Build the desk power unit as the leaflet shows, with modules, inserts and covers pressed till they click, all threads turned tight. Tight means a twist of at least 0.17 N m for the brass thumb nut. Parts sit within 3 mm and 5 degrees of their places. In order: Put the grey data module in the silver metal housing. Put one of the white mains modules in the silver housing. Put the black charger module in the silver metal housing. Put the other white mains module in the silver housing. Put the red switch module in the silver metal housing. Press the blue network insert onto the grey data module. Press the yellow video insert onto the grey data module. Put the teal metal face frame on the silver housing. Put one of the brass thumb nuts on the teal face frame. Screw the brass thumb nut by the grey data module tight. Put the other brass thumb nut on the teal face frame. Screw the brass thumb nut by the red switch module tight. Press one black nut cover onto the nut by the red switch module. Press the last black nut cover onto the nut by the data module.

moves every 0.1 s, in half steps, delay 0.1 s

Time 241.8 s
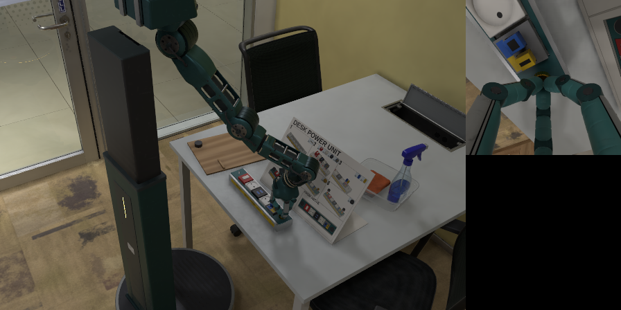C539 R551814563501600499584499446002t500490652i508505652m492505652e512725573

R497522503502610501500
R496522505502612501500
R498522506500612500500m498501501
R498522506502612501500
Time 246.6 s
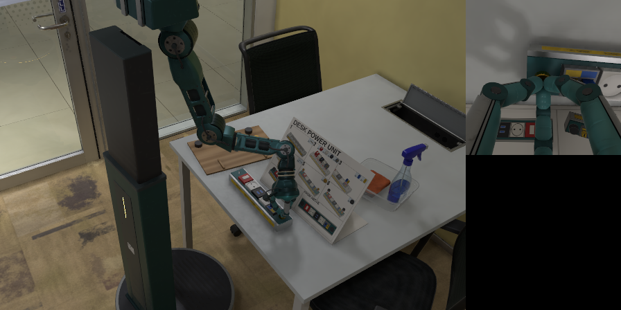C539 R551814563499600501478499598003t500490652i508505653m492505653e484741589

R498504499499400497500m497502501
R498504499499408497500
R498508499501428498500
R500516500501462498500
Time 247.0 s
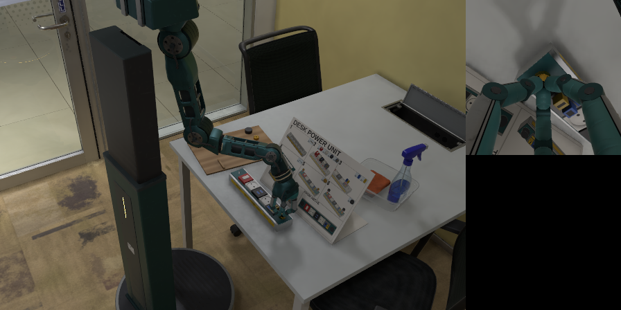C539 R551814563499600500418499558004t500490652i509505652m491505652e474743589

R499522502501504498500t500499501
R499522502502546501500
R499522502503576503500
R499522502503594503500i500500502
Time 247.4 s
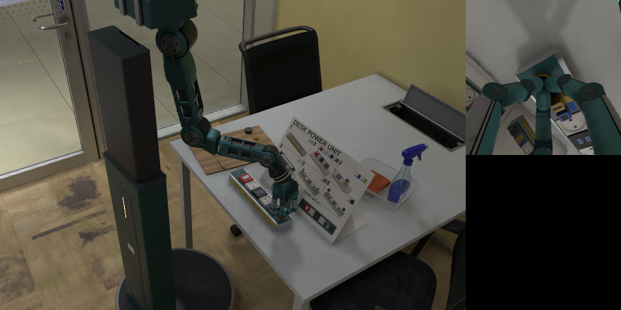C539 R551814563501600500417501555004t500491652i509505652m491505652e474743589

R499522504502604501500
R499522504502610501500t500497502
R499522502502612501500m498501502
R499522502501612503500
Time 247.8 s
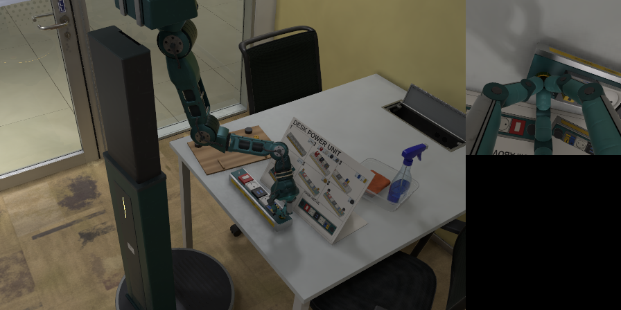C539 R551814563501600500473500596003t500491652i509505652m491505652e483741589

R499524502501612503500
R499524502501612503500t500497502
R499524502502612501500t500496502
R499524502502612501500
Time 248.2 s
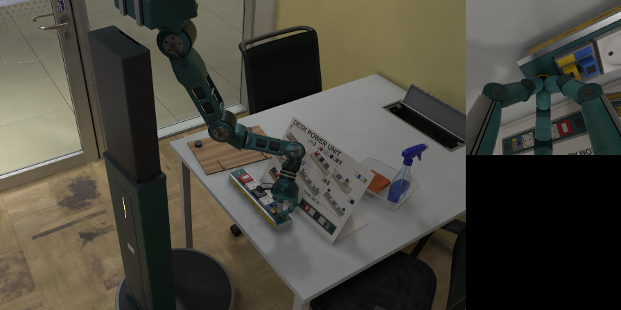C539 R551814563501600500550499586003t500491652i509505652m491505652e498736587

R499524502501612503500
R499524502501612503500
R499524502502610501500
R497524501502610501500t500495502
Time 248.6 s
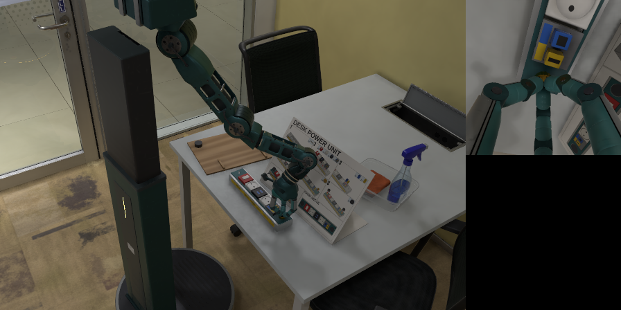C539 R551814563501600500597499524003t500491652i509505652m491505652e511727580

R497524501502612501500
R497524503500612500500
R497524503499612502500
R497524503502612501500i501501502
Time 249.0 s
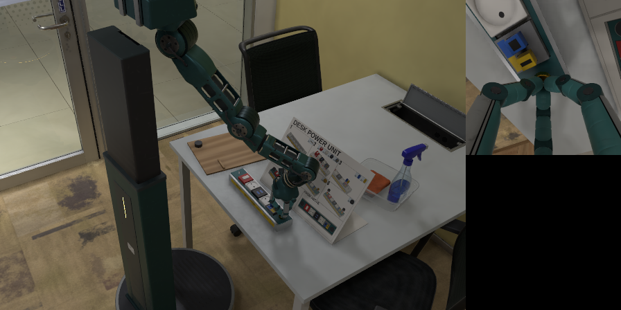C539 R551814563501600499585499448003t500490652i508505652m491505652e512725574

R497524503502612501500m497502502
R497524503502610501500t500495503i502501502
R497524503502610501500
R497524503502612501500
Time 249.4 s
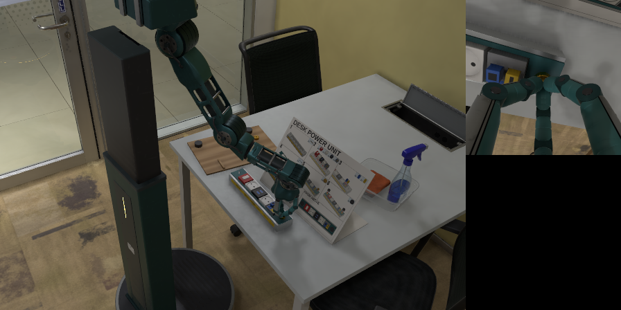C539 R551814563501600499523499403003t500490652i508505652m491505652e500732573

R497524503501612503500i503502502
R499524504501612503500t500494503
R498524506502612501500
R498524506500610500500
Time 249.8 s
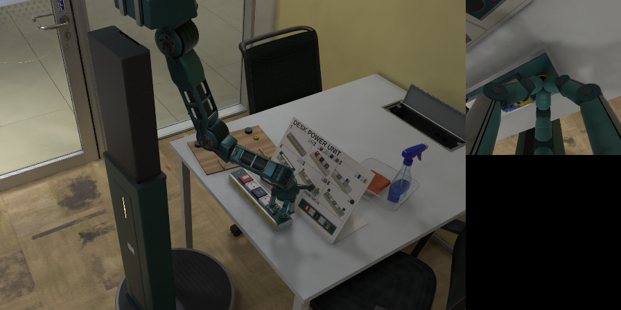C539 R551814563500600500446500416003t500490652i508505652m491505652e486739578

R498524506501610503500i504502502m497501503
R499524504501602503500
R499524504502594501500
R499522504500578500500
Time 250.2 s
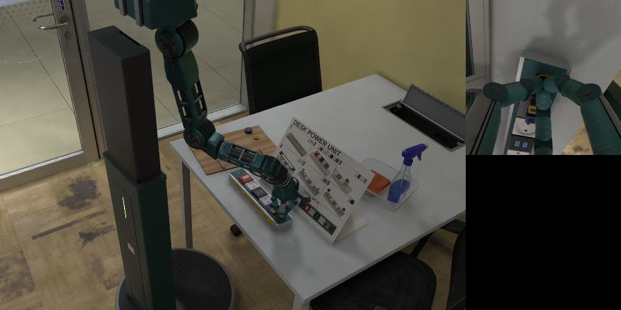C539 R551814563500600500403500477003t500490652i508505652m491505653e476743585

R500512504500544500500i504503502
R500506504499504502500m497502502
R501506503501462503500t500494502
R501506503502430501500
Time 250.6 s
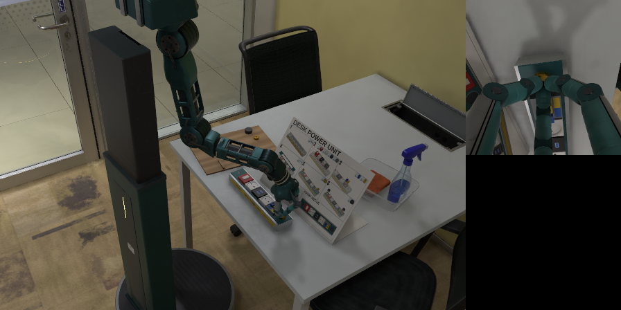C539 R551814563500600499400500510004t500489653i509505653m492505653e473744588

R499506502502410501500
R499508502502398501500t500497501
R501506503502392501500t500504499i502501501
R501506503502390501500t500505498m496502501
